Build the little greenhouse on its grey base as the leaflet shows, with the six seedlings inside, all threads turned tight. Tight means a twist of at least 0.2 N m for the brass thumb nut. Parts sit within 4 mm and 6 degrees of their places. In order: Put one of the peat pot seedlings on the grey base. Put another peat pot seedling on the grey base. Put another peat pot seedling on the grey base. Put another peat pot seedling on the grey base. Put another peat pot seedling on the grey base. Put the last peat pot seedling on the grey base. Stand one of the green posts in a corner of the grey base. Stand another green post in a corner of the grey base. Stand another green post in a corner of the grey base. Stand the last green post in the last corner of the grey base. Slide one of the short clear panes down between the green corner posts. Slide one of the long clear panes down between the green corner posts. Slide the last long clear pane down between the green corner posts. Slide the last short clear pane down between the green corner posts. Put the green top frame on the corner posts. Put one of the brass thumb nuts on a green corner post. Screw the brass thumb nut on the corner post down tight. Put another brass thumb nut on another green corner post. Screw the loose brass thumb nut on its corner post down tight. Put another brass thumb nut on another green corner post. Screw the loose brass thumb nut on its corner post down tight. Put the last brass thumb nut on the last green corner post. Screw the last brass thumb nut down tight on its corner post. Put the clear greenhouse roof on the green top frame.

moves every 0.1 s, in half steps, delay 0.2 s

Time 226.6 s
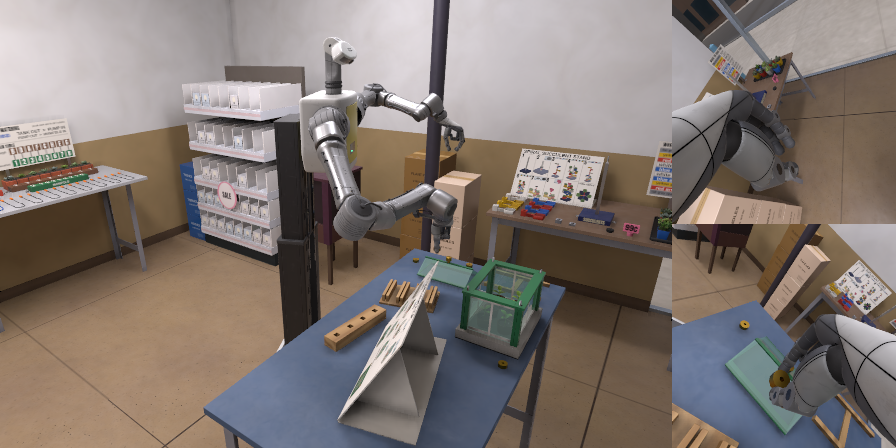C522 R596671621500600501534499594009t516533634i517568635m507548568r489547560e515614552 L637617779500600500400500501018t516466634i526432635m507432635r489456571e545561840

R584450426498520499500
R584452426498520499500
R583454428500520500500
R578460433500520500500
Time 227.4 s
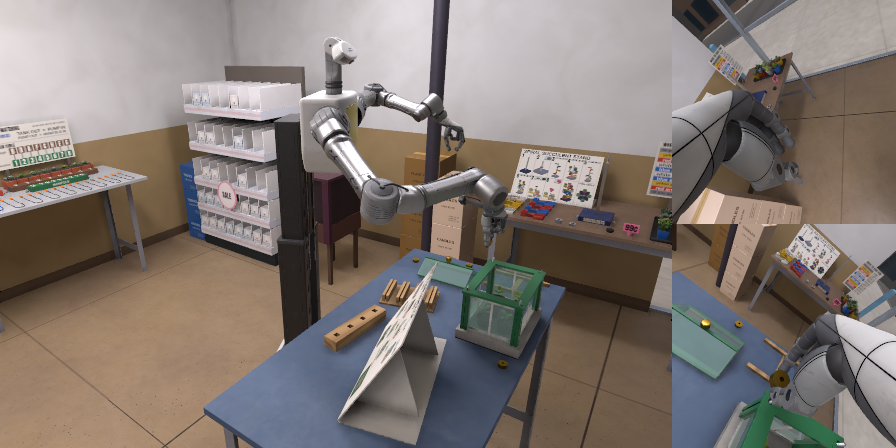C522 R630654592499600501558499582009t516533634i517568635m507548568r489547560e532603552 L637617779500600500400500501018t516466634i526432635m507432635r489456571e545561840

R503516495
R498506499
R497500501
hold
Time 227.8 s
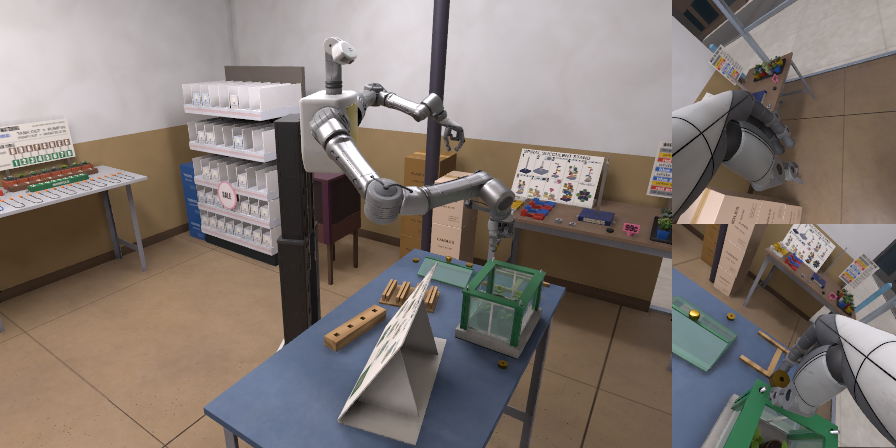C522 R631657590499600501558500581009t516533634i517568635m507548568r489547560e533604553 L637617779500600500400500501018t516466634i526432635m507432635r489456571e545561840

hold
R497502501
R497508501501500498500
R496510500
R496508500
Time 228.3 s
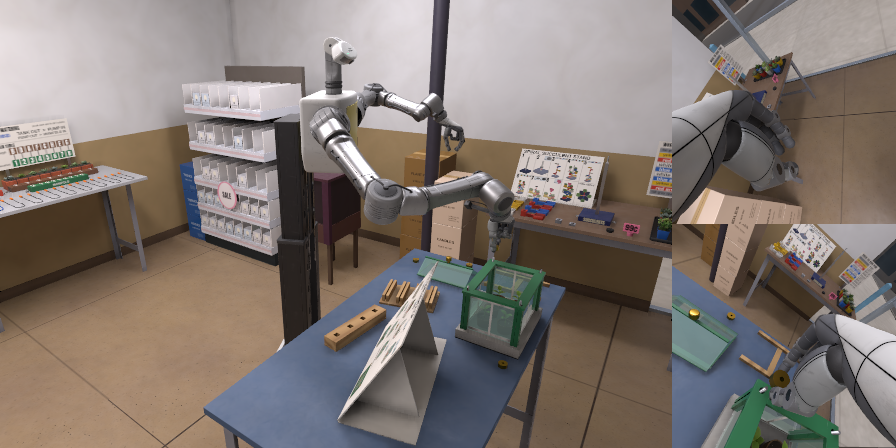C522 R631658591500600501558500581009t516533634i517568635m507548568r489547560e533605554 L637617779500600500400500501018t516466634i526432635m507432635r489456571e545561840

R496508500501500498500
R498510499
R498510499503500499500
R497510501
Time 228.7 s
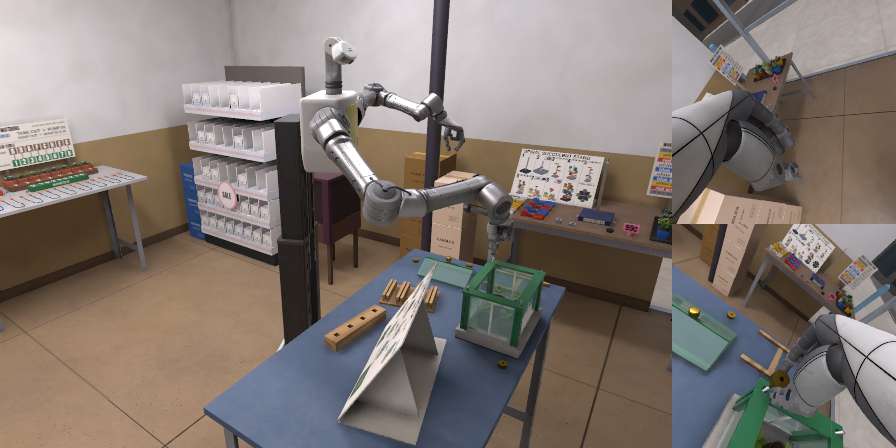C522 R631661591501600501558498581009t516533634i517568635m507548568r489547560e532606554 L637617779500600500400500501018t516466634i526432635m507432635r489456571e545561840

R496508500
R496508498
R498508499
R498510499
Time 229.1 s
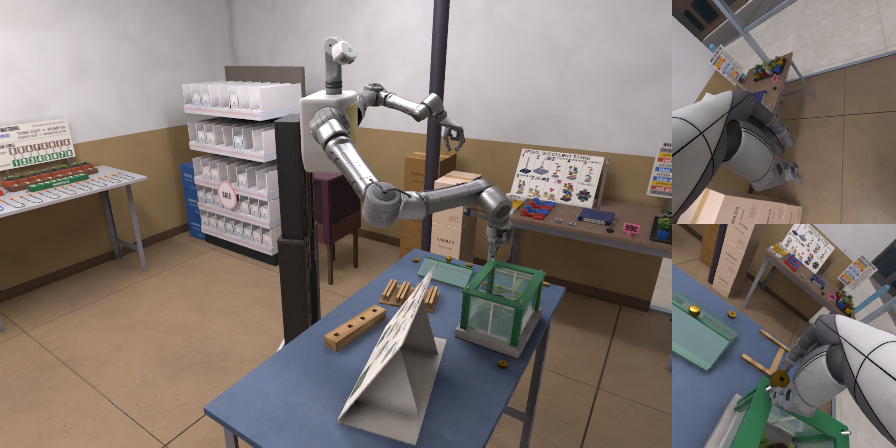C522 R631664591501600502558498581009t516533634i517568635m507548568r489547560e532607555 L637617779500600500400500501018t516466634i526432635m507432635r489456571e545561840

R498510499
R497508501
R497508501
R496508500
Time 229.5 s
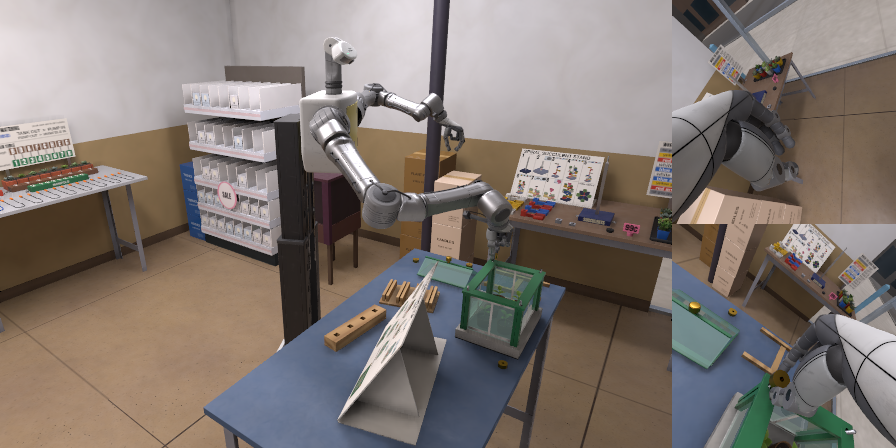C522 R631666591501600502558498581010t516533634i517568635m507548568r489547560e532608555 L637617779500600500400500501018t516466634i526432635m507432635r489456571e545561840

R496506500
hold
hold
R498500499500514500500t502516496i501485496
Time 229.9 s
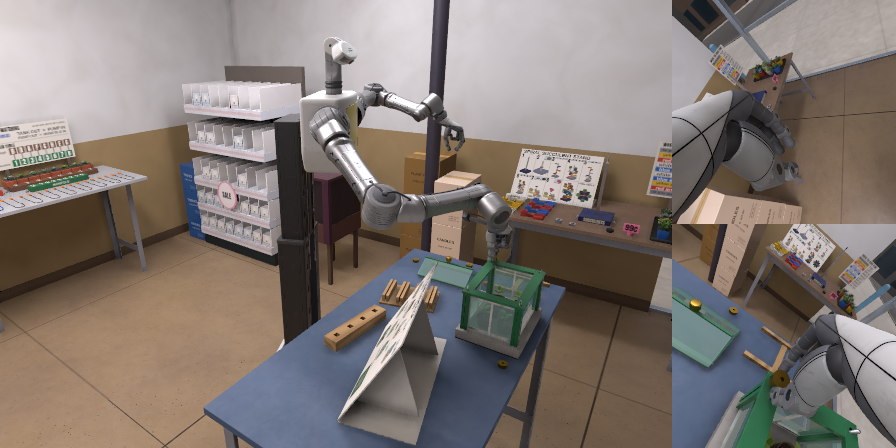C522 R631667591501600502558498581009t516533634i517568635m507548568r489547560e532609555 L637617779500600500400500501018t516466634i526432635m507432635r489456571e545561840

R498500499500530500500t502518495i502483495
R497500501500552500500t502518494i502483494
R497500501502572501500t503519494i503482494
R496500500502586501500t503519494e462556521
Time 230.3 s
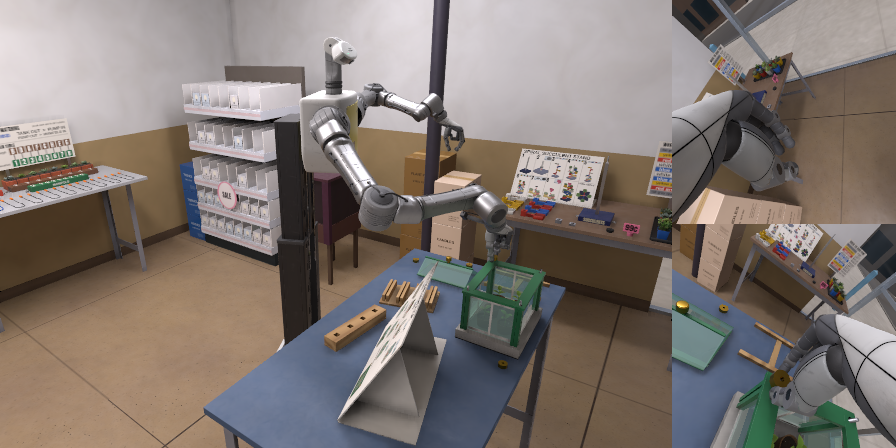C522 R631667591500600502579499561009t516533634i516568635m507548568r489547560e528611555 L637617779500600500400500501018t516466634i526432635m507432635r489456571e545561840

R497500501500594500500
R499500502500602500500
R499500502499606502500
R499500502499608502500
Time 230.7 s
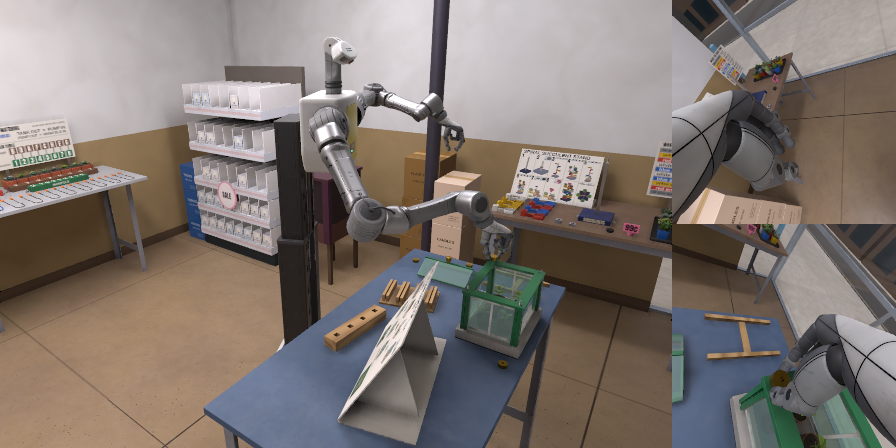C522 R631667591500600503600500494009t516533634i517568635m507548568r489547560e521625562 L637617779500600500400500501018t516466634i526432635m507432635r489456571e545561840

R499500502499608502500
R497500501498608504500
R497500501498602504500
R499500502496564503500
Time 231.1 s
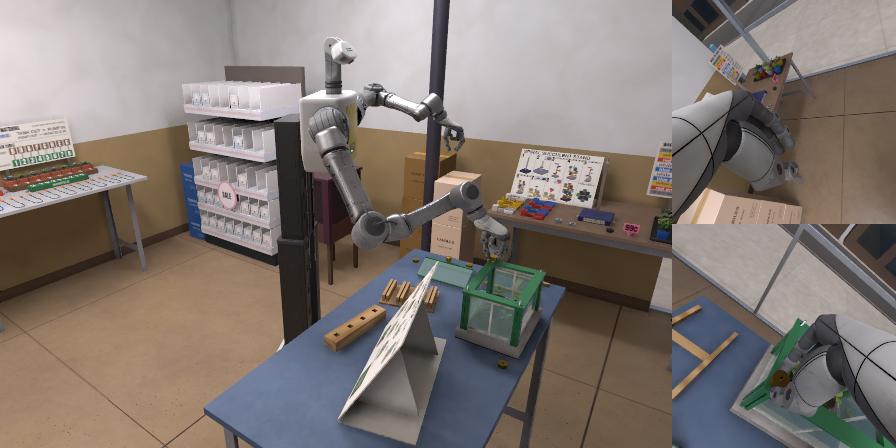C522 R631667591501600504572502431009t516533634i517568635m507548568r489547560e529639582 L637617779500600500400500501018t516466634i526432635m507432635r489456571e546561840

R497498501496524503500
Rt502519494
Rt502519494
Rt502519494
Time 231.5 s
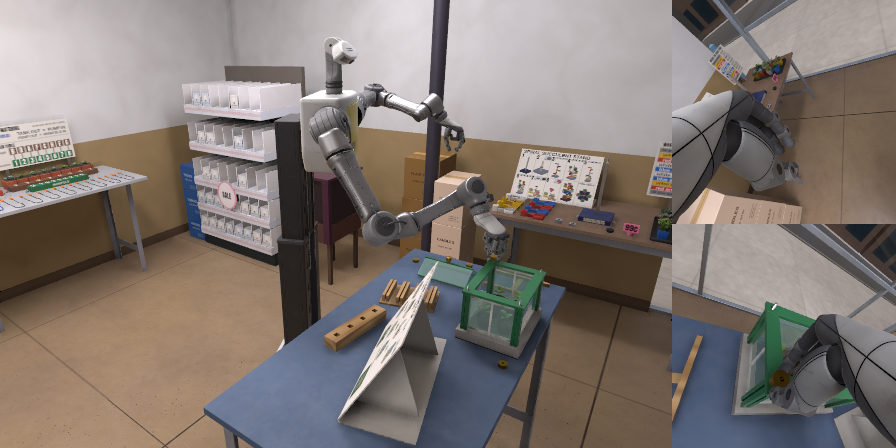C522 R631667591501600502549502413009t516533634i517568635m507548568r489547560e535641590 L637617779500600500400500501018t516466634i526432635m507432635r489456571e545561840

Rt502519494
R500500500t501510497i501491497
Rt500499500i500499500
R496498498500498500500i500501500
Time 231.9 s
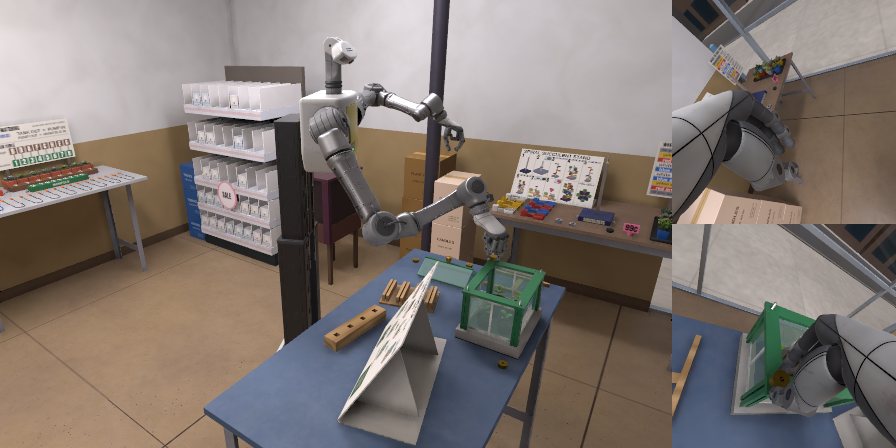C522 R631667591501600502549501413009t516533634i517568635m507548568r489547560e535641590 L637617779500600500400500501018t516466634i526432635m507432635r489456571e545561840

R496494498497496501500
R496494498495482502500t500500499i500501500
R498494499497456501500t500499500i500501500e478486455
R496498498500430500500t499497500i500503500
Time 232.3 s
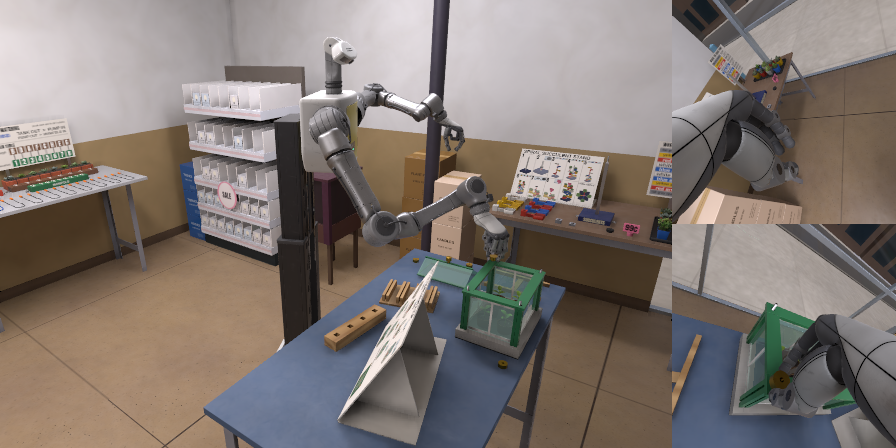C522 R631666591500600500555500416012t515531634i516570635m507548568r489547560e535640588 L637617779500600500400500501018t516466634i526432635m507432635r489456571e545561840

R497498496503410499500
R497498496503398499500m500500501
R496496498503394499500m500499506r500498505e462434408
R496496498503394499500r500497507
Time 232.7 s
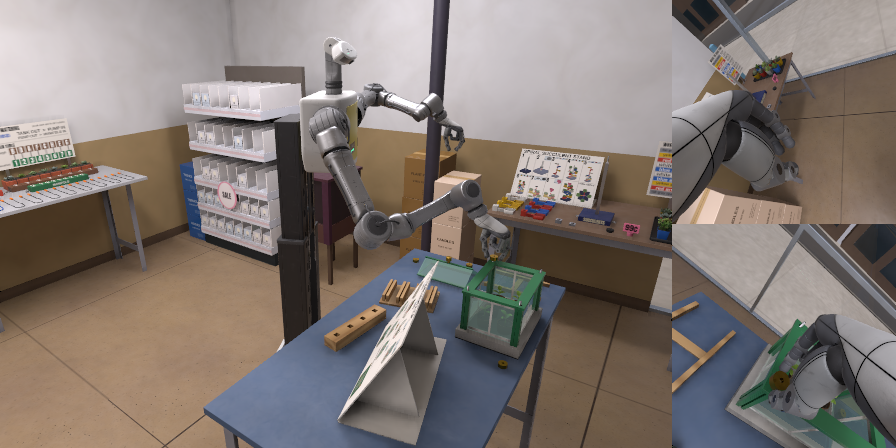C522 R631667591499600499593501465016t515528634i516573635m507548568r489547560e525634572 L637617779500600500400500501018t516466634i526432635m507432635r489456571e545561840

R499496497504396497500t500499500m500500506r500498508
R499496497505400498500m500500502r500499506
R497494496504406500500m500500502
R497494496504406502500m500500502r500500502e552440487
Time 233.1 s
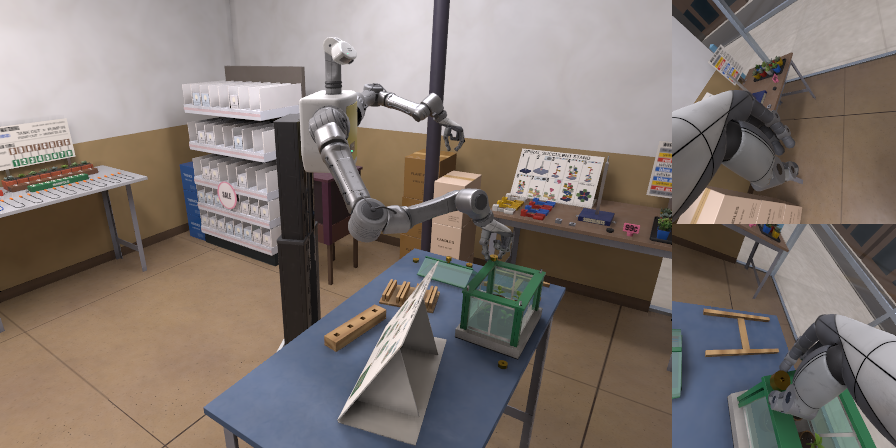C522 R631667591499600498588501548017t515527634i516574635m507547575r489544569e524616556 L637617779500600500400500501018t516466634i526432635m507432635r489456571e545561840

R499496497504400502500r500500501
R499494502504396500500m500500502
R499492502504394500500m499500502
R501494503502392501500m499500502
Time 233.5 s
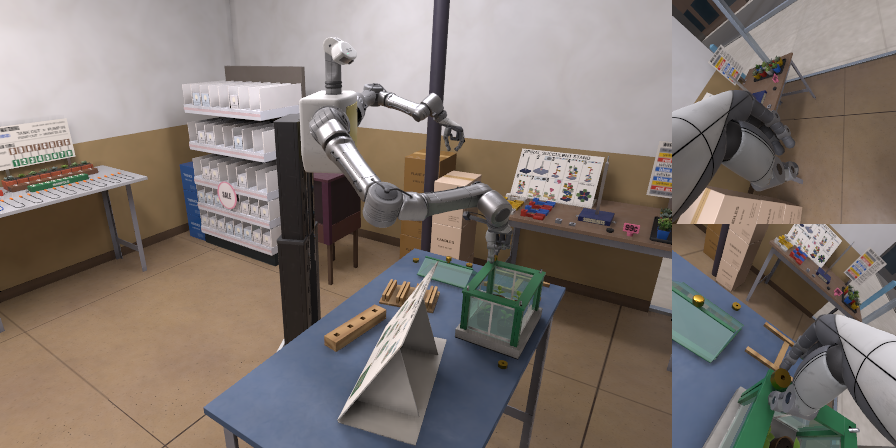C522 R631667590500600499532501595017t515527634i516574635m507547577r489544571e537606556 L637617779500600500400500501018t516466634i526432635m507432635r489456571e545561840

R501494503501392503500m500500502
R498494504501418503500m500500502
R496494503501460503500m500500502
hold
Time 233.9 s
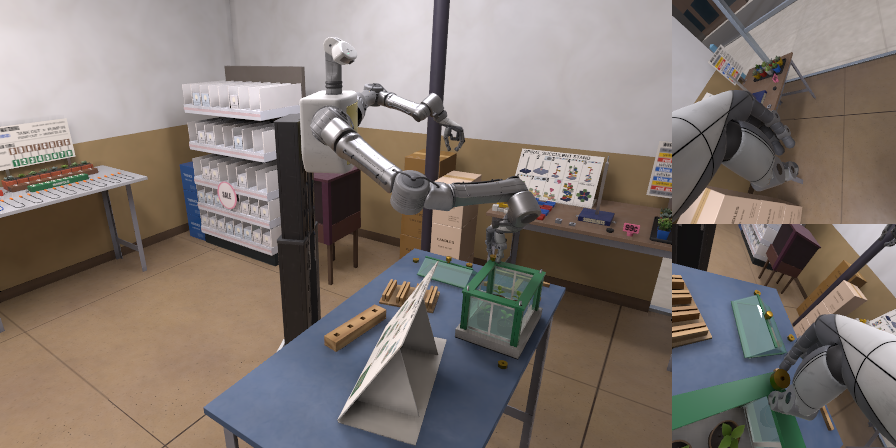C522 R631666591501600501467500594017t515527634i517574635m507547579r489544571e557601568 L638617779500600500400500501018t516466634i526432635m507432635r489456571e545561840

hold
hold
R499500502500496500500t501502500i500497500
R499502502500494500500t501504500i500495500
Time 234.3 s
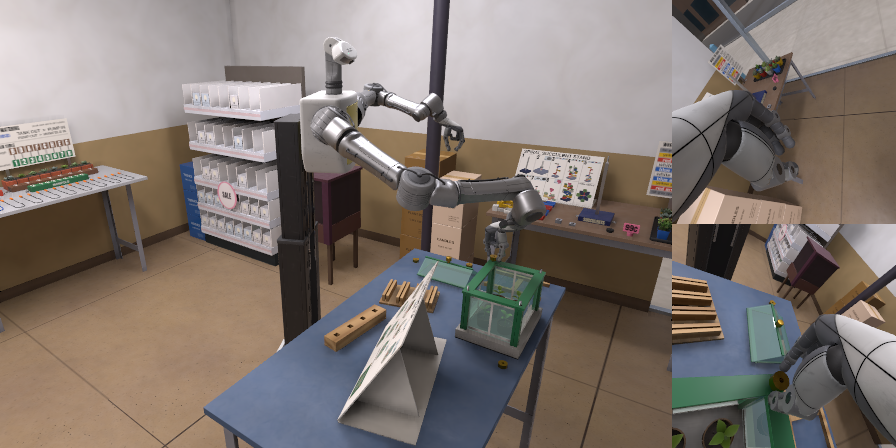C522 R631666591500600500465500594017t515527634i517574635m507547580r489544571e558600570 L637617779500600500400500501018t516466634i526432635m507432635r489456571e545560840

hold
Rt501503501i500495500
R496498500498504499500t500503501i500495500
R496498498500510500500t500499500i500499500
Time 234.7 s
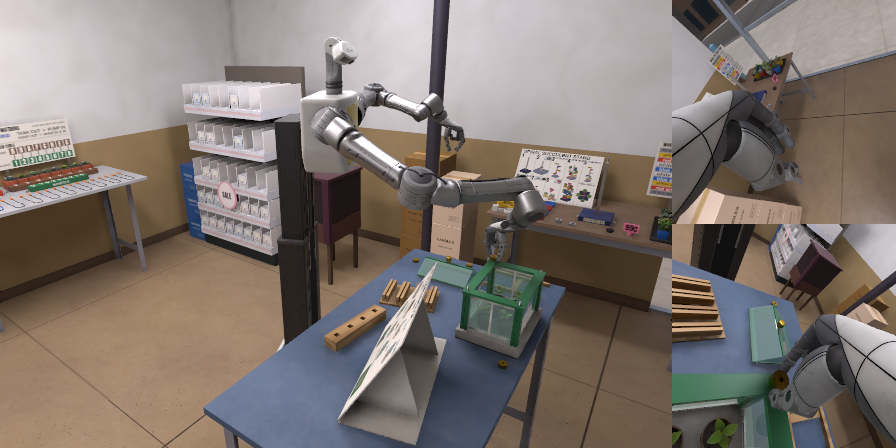C522 R631667591500600500462500593011t515531634i517570636m507547580r489544571e559600571 L638617779500600500400500501018t516466634i526432635m507432635r489456571e545560840

R496498498500532500500t501507498i501493498m500500499
R496500498500558500500t501514495i502486495m500500497r500500497
R496500498501582498500t502520493i503481493e426518448
R495498497501600498500t502519494m500500496r500500497
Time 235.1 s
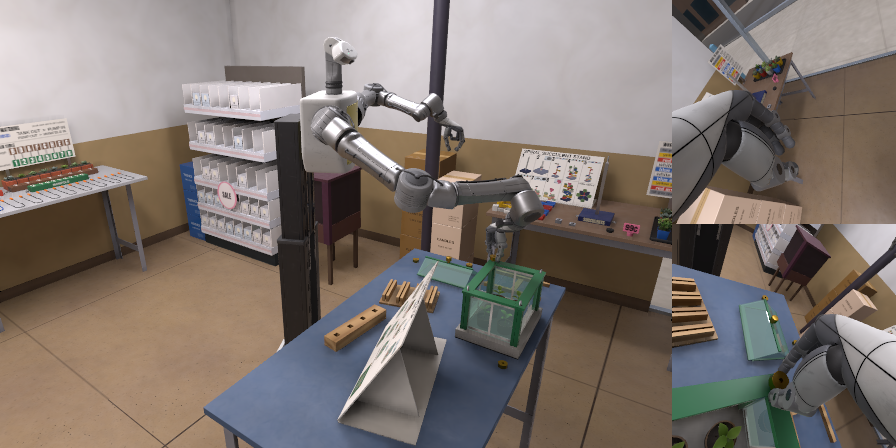C522 R631667591499600499486501599009t515531634i517567635m507547579r489544570e553602566 L638617779500600500400500501018t516466634i526432635m507432635r489456571e545560840

R496498495501610498500t502520494i503482494m500500497r500500497
R495498497501610498500t502519494m500500497r500500497
R496498500500606496500t502519494m500500497r500500497
R497498501500602496500t501519494i502481493m500500497r500501497e436548498
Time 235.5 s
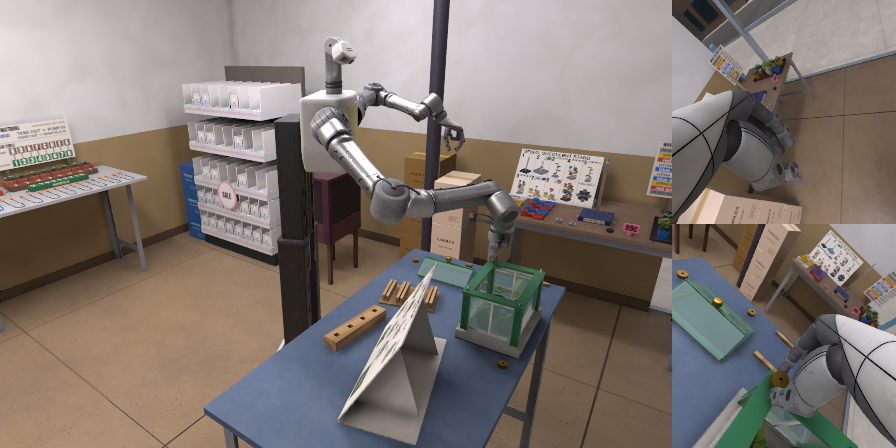C522 R631667590498600499559502580008t516532634i518567635m507547575r489544566e534606555 L637617779500600500400500501018t516466634i526432635m507432635r489456571e545560840

R498498504502600496500t502519494m500500497r500501497
R498498504499602497500t502519494m500500497r500501497
R497498501497606496500t502519494m500500497
R497498501497610496500t502519494m500500497r500501498
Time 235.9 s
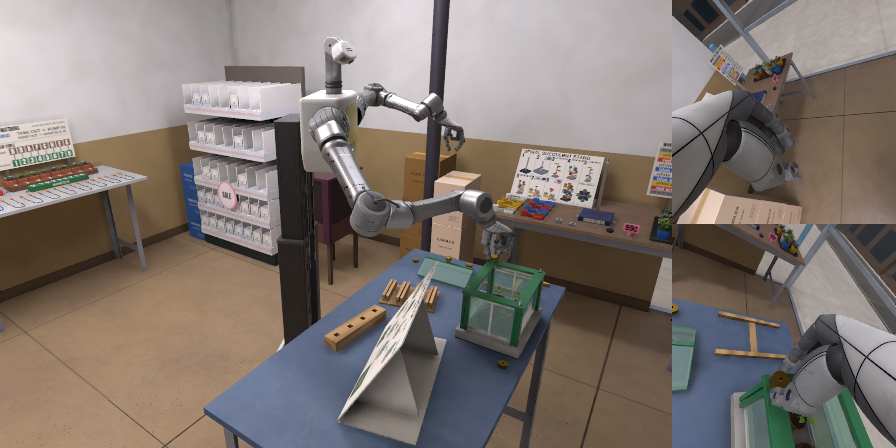C522 R631667591499600501600501507008t516532634i517567635m507547571r489545562e523618558 L637617779500600500400500501018t516466634i526432635m507432635r489456571e545561840

R499498502498610499500t502519494m500501498
R500498500497610501500t501519494r500502499
R500498500497612501500t501519494m500501499
R497496501496604500500t501519494
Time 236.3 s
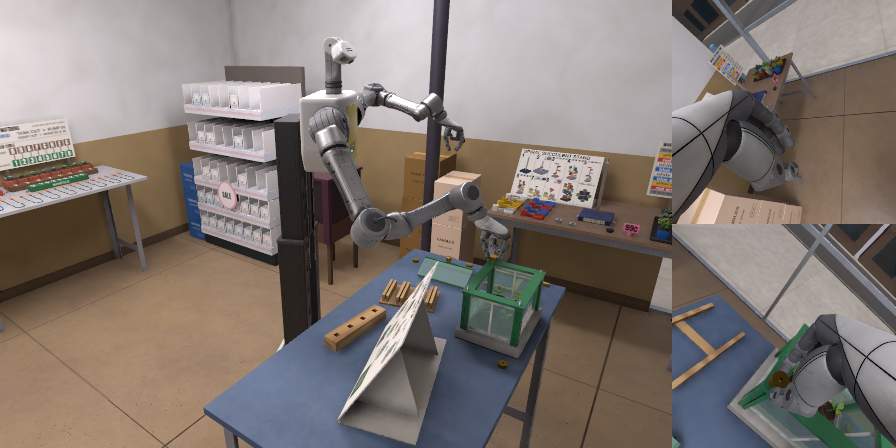C522 R631667591500600502580501440009t516532634i517567635m507548568r489546560e528635576 L637617779500600500400500501018t516466634i526432635m507432635r489456571e545561840

R496496503495564502500t501519494
R496496503496524503500t501519494
Rt501519494
Rt501519494
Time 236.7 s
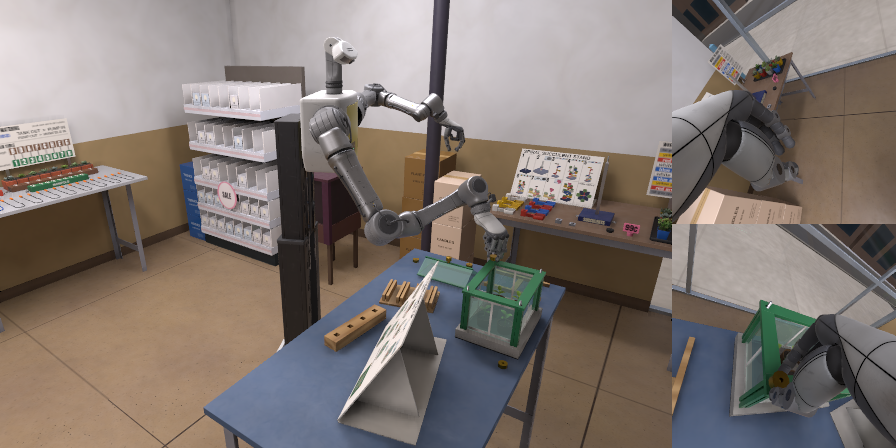C522 R631667591500600500542500409009t516532634i517567635m507548568r489547560e537639590 L638617779500600500400500501018t516466634i526432635m507432635r489456571e545561840

Rt501519494
Rt501519494
R500496500t501519494
Rt501519494
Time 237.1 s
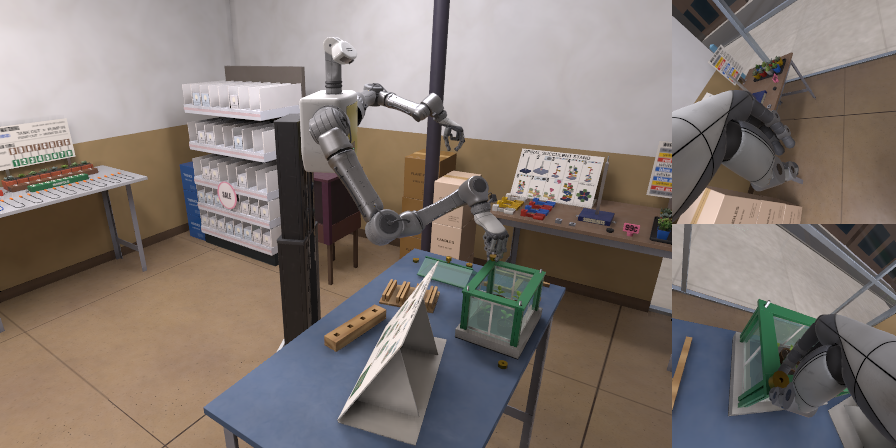C522 R631667591500600500542500409009t516532634i517567635m507548568r489547560e538639590 L637617779500600500400500501018t516466634i526432635m507432635r489456571e545561840

Rt501519494
Rt501519494
Rt501519494
Rt501519494
Rt501510497i502490497
Rt500499500i500499500
R496494498500498500500i500501500
R496492498500496500500
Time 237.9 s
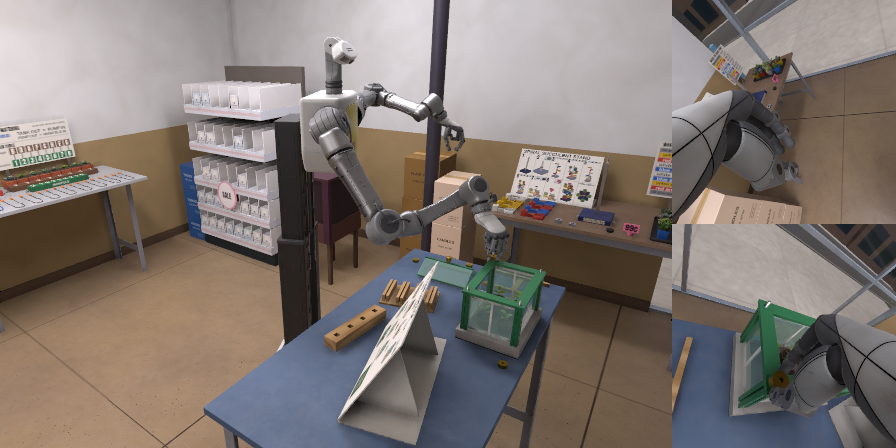C522 R631667591500600500542500409011t515531634i517568635m507548568r489547560e538639590 L637617779500600500400500501018t516466634i526432635m507432635r489456571e545561840

R496494498501482498500t500500499i500501500e491494477
R496496498501458498500t500499500i500501500
R496498498500432500500t500496500i500503500
R497498496502412501500i500503499e450468419
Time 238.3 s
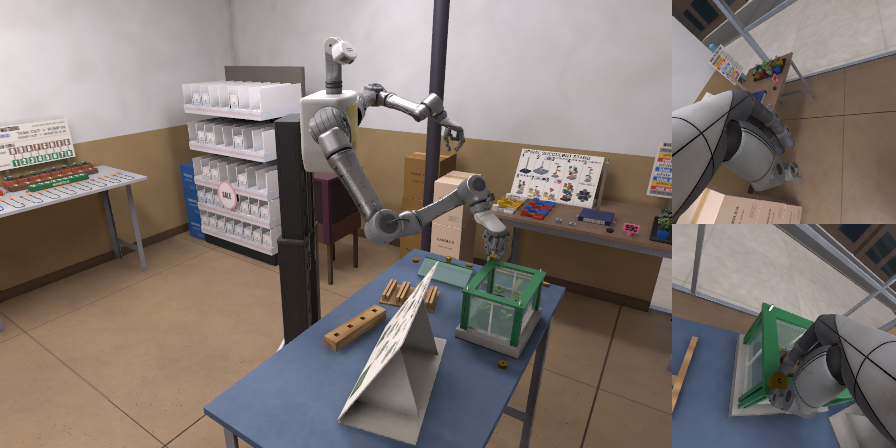C522 R631666591500600500556500417013t515530633i516570636m507548568r489547560e535638585 L637617779500600499400500501018t516466634i526432635m507432635r489456571e545561840

R497500496502402501500t500498500
R496498498503398499500i500502500m500499503r500499503
R496498498504398497500m500499507r500499505
R496498498504398497500m500498508r500499506
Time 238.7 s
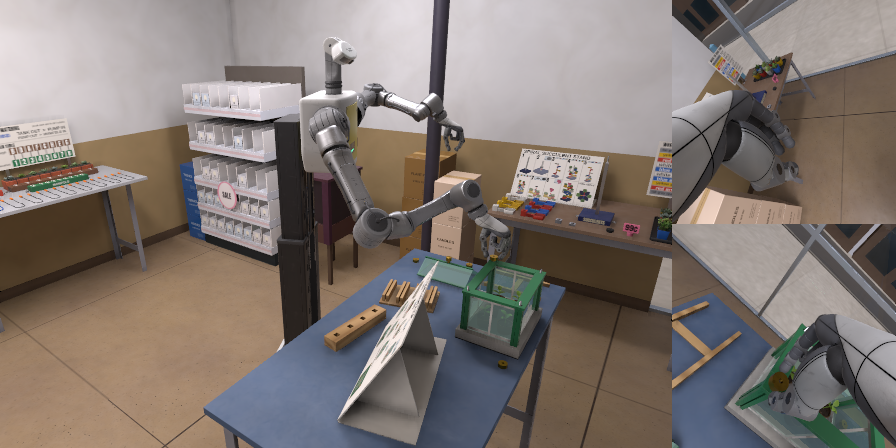C522 R631666591499600499596501473017t515527634i517572635m507548568r489547561e525629568 L637617779500600500400500501018t516466634i526432635m507432635r489456571e545561840

R496496498504402500500i500501500m500499508r500499506
R497494496504406500500m500500505r500499505
R497496496504408500500m500501504r500498504
R497496496503408499500r500498503
